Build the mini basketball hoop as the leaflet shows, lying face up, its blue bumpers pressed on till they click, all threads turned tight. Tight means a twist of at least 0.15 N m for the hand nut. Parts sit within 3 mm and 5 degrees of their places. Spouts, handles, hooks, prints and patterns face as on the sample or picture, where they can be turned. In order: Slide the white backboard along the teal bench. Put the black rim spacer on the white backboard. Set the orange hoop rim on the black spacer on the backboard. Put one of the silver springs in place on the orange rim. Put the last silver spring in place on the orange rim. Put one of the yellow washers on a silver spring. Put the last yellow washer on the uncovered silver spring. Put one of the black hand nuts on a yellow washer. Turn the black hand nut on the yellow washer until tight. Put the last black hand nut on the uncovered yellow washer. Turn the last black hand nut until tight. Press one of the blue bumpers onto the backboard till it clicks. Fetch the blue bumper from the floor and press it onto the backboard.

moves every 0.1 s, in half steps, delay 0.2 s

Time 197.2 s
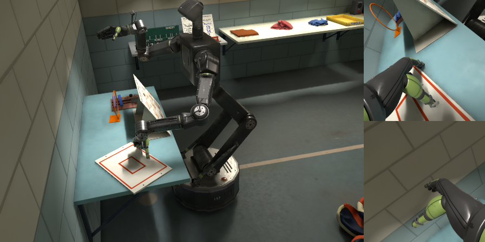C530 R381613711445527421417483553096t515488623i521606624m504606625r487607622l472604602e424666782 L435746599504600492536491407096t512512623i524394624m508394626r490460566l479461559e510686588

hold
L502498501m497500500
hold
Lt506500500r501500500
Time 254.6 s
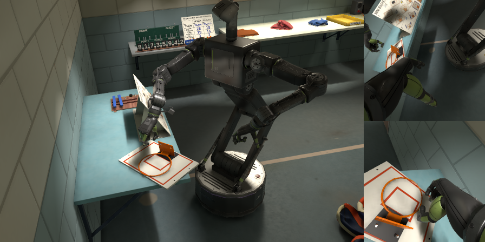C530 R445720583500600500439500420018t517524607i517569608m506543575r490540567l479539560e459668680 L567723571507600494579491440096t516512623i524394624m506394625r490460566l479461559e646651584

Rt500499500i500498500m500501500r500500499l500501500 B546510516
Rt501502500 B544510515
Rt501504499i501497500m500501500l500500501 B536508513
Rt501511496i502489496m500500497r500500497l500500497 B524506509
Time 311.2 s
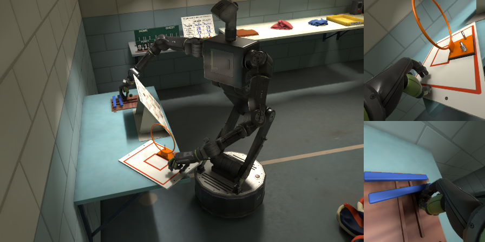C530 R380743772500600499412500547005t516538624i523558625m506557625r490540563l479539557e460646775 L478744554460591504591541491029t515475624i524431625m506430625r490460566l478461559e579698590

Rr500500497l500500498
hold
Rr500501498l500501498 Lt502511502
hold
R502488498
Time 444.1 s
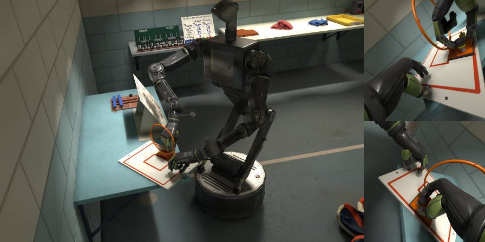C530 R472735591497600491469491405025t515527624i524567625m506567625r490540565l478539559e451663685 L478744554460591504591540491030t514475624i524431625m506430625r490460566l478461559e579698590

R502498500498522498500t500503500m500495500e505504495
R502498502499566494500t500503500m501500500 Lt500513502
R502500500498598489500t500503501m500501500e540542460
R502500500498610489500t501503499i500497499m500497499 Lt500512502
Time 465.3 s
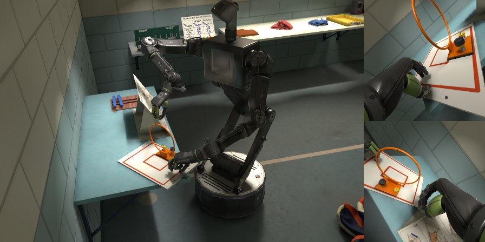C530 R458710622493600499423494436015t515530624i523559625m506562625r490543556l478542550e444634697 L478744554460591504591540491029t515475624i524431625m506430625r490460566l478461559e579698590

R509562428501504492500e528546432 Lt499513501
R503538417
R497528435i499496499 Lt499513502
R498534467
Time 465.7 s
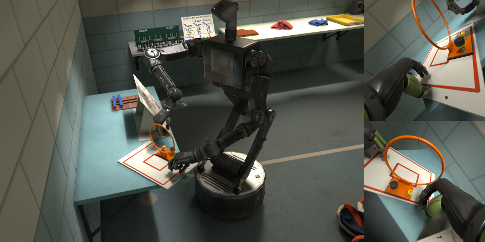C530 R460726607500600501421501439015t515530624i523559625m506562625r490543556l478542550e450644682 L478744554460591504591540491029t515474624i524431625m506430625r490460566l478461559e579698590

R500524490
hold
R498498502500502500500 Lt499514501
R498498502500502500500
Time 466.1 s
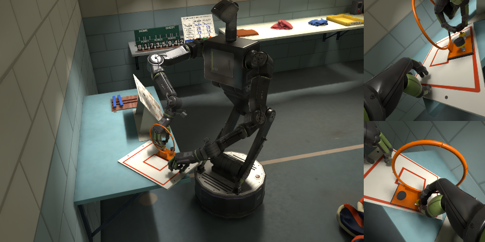C530 R460732600501600501421501439015t515530624i523559625m506562625r490543556l478542550e452649679 L478744554460591504591541491029t515474624i524431625m506430625r490460566l478461559e579698590

hold
R500502498
R499506496
R499510496
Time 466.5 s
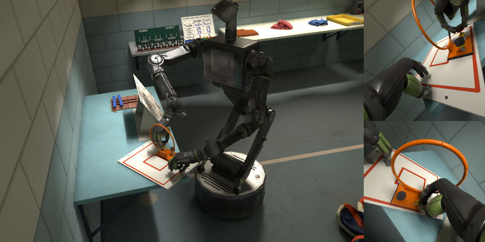C530 R460732600501600501420501440015t515530624i523559625m506562625r490543556l478542550e452649679 L478744554460591504591541491029t515475624i524431625m506430625r490460566l478461559e579698590

R500510498
R502506500
hold
hold
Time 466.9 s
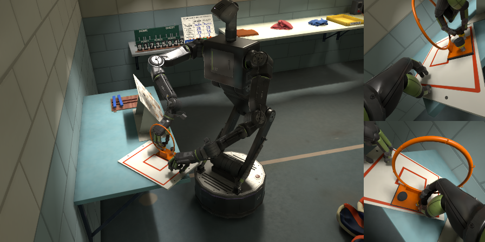C530 R460734600500600501420501440015t515530624i523559625m507561624r490543556l478542550e453650678 L478744554460591504591541491029t515475624i524431625m506430625r490460566l478461559e579698590

hold
R500500502
R499502504
Lt499514502
R499502504
hold
Ri500497499
R499502504500502500500
R500502502500530500500e513506482
R498502502500566502500
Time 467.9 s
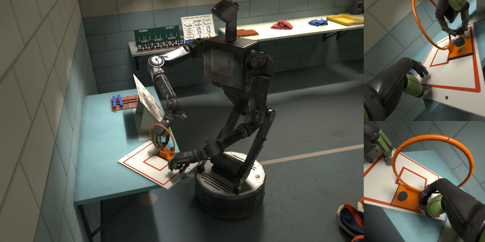C530 R460734600500600501420501440015t515530624i524559625m507562624r490543556l478542550e453650678 L478744554460591504591541491029t515475625i524431625m506430625r490460566l478461559e579698590

R498502500500586502500e546526445 Lt498514501
R498502500500592502500
R498502502500592500500
R500502502500588500500
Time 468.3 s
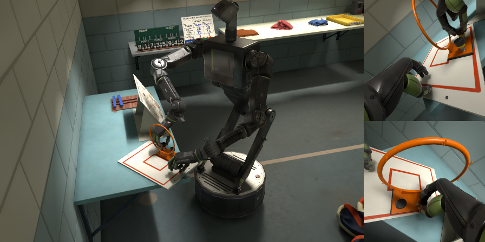C530 R459734600500600500403500475015t515530624i524558625m507561624r490543556l478542550e458653671 L478744554460591504591541491029t515475625i524431625m506430625r490460566l478461559e579698590

R500498502500562500500
R502494502500526500500e519518487
R500494502500506500500
hold
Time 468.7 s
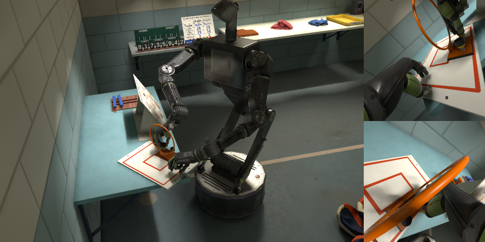C530 R459734600500600500406500534015t514530624i524559625m507562625r490543556l478542550e469661662 L478744554460591504591541491029t515475625i524431625m506430625r490460566l478461559e579698590

Lt497514500
hold
Rt500514496i499498499m499490496
R502496502497504508500t500506499i500499500m500496499
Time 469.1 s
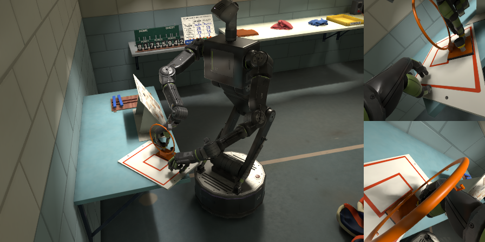C530 R459734600500600500406500535015t514530624i524559625m507562625r490543556l478542550e469661662 L478744554460591504591541491029t515475624i524431625m506430625r490460566l478461559e579698590

R505496505495504517500t500499500i500501500m500501500e506518501
R507498505497474516500t500497500i500503500m500503500 Lt498514502
R505500505503436509500t500496500i500505500m500505500
R503502507508414503500t500495500i500508500m500505500r500498504l501498502
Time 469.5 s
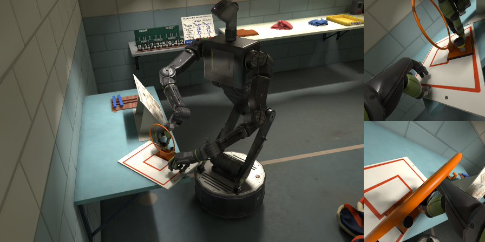C530 R460733600491600498405492530019t515528624i524561625m507564625r490543556l478542550e468663664 L478744554460591504591541491030t515475623i524431625m506430625r490460566l478461559e579698590

R503502507508408503500t500497500i500507500l501498505e442466553
R501500504508406501500t500499500i500504500m500501500r500498507l500499504
R500498502510408502500l500499506e452460552
R500498502510408502500r500499504 Lt499513502
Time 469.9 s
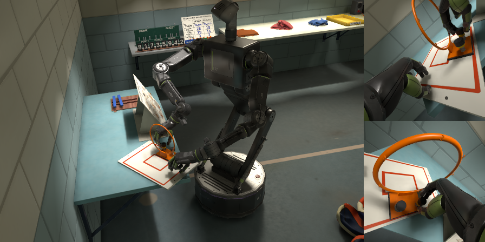C530 R460734601490599497405489472030t514524624i524568625m507569625r490541559l479540554e459659671 L478744554460591504591541491030t515476624i524431625m506430625r490460566l478461559e579698590

R500498500508408501500t501501500l501499504e465466549
R498500500508408501500r500500502
R498500500508410501500t500504500i500498500m500496500r500500502e481460529 Lt499513501
R498498500504436501500t500505500i500496500m500495500
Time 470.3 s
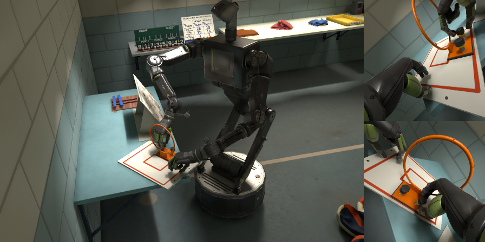C530 R460734601490599498452493412029t515525624i524569625m507568625r490540564l479539559e449649684 L478744554460591504591541491030t515476624i524431625m506430625r490460566l478461559e579697590

R498496500502472500500t500505500m500495500
R500498500498526500500t500505500i500496500m500499500e503514496
R502500500492578497500t500504500i499501500e511540484
R502498500489606496500t500505500
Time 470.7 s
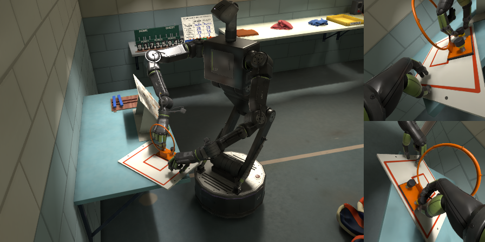C530 R459734601490599498472495404020t515530625i524565625m507564626r490540566l479539559e448646686 L478744554460591504591540491030t515475624i524431625m506430625r490460566l478461559e579698590

R502498500488612498500t501502499i499498500m500497499e538548446
R502500498490610498500t502508497i499494499m499494498r500500499l500501499
R503498496490610498500t503515495i499491498m499492497r500500497l500500497e556540435 Lt500512501
R501498496490610498500t503518494l501500497
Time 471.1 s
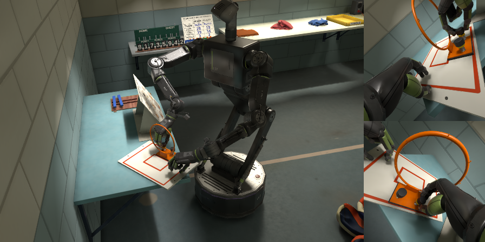C530 R460734601491600497412490454018t514531624i523565625m506563625r490540566l479539559e455656677 L478744554460591504591540491030t514476624i524431625m506430625r490460566l478461559e579698590

R499498496490610498500t503515495m500496498l501500498
R498498498492578499500t502506499i500497500m500499500r500500501l500500501 Lt500512502
R498496500496536499500t501498500i500501500m500501500r500500502e527508476
R498496502502476500500t501496500i500503500m500503500
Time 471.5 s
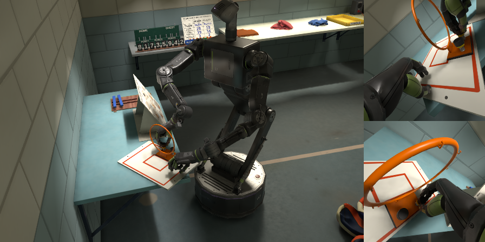C530 R460734601491600497403492524015t513533624i524565625m506561624r491540563l479539557e467664665 L478744554460591504591541491029t515475624i524431625m506430625r490460566l478461559e579698590

R500498502508424501500t501495500i499505500m500505500l500500501e450470540 Lt500513502
R501498504509396504500
R501498504509390504500t500497500i500501500m500503500e439456560
R500500502510390502500t501498500m500502500r500500501
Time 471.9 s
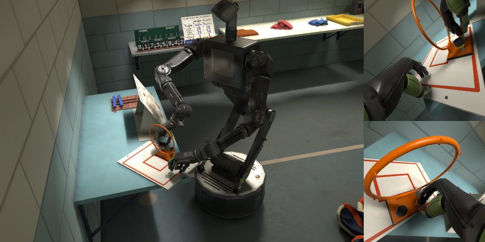C530 R460734601490599497402490481025t514528624i523569626m506566625r491540565l479539558e459659672 L478744554460591504591541491029t515475624i524431625m506430625r490460566l478461559e579698590

R498500502512390502500t501498500l500500501e453456561
R498498502509390504500
R500498500510394502500t501503501i500496500m501498501e475452536 Lt501513501
R498498500506424501500i500494500m501501501
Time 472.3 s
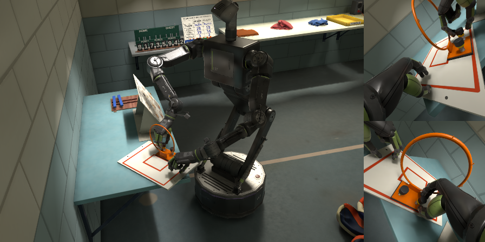C530 R460734601490599498439492421028t515526624i523569626m506568625r491540566l479539559e451652681 L478744554460591504591541491029t515475625i524431625m506430625r490460566l478461559e579698590

R498496498502468500500t500504500i500499499
R502498500498526498500t500506500
R502498500492578497500t500506500i500502500e511540484 Lt500513501
R502500502488604498500
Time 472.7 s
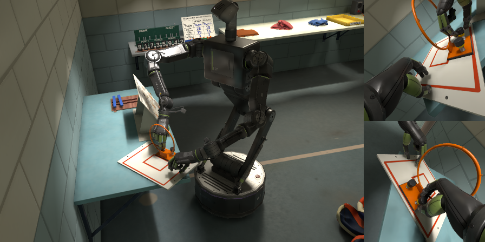C530 R459734601490599498471495404023t515530625i524567625m507569626r491540566l479539559e448647686 L478744554460591504591540491029t515475624i524431625m506430625r490460566l478461559e579698590

R502498498488610498500t500505500e538546446
R502498498488612498500t500505498i500498499m499497499
R500498498490612498500t501511496i499494498m499493498r500501498l500501498e559542431
R498498498490612498500t503517494i499492498m499491497r500500497l501500497
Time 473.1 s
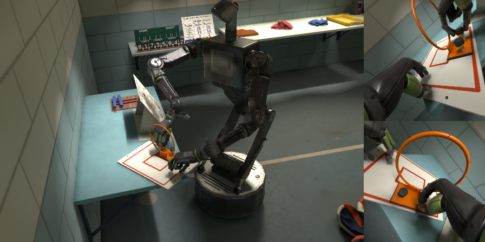C530 R460734601491600496412490454020t514534625i524568626m507568625r491540566l479539559e455657677 L478744554460591504591540491030t515475624i524431625m506430625r490460566l478461559e579698590

R496496497490610498500t503514495m500494498r500500498l501500498
R496496499494578499500t501505499i500498500m500499500r500499500l500500501
R498496500498536500500t500499500i500502500m500504501r500500502l500500502e526504478
R498496502502476502500t500497500i500504500m500506501
